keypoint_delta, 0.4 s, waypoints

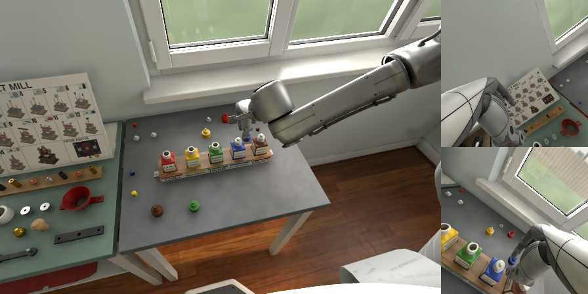R 72 512 478, 0 100 0, -22 0 97, 10, tips 16 32 134, 17 69 135, 7 48 79, -11 44 71. L -538 187 257, 0 100 -1, 23 -1 -97, 37, tips 12 -13 134, 16 -85 136, 7 -47 80, -11 -43 71. Base. Head -13 51. Camera 657, 0 78 63, 100 0 0

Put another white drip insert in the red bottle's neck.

R507492506499499496497499504t500498500i500502500m500500500r500500499 L505510511496500521504499485t502487500i500512500m500500501r501500501 B500500500
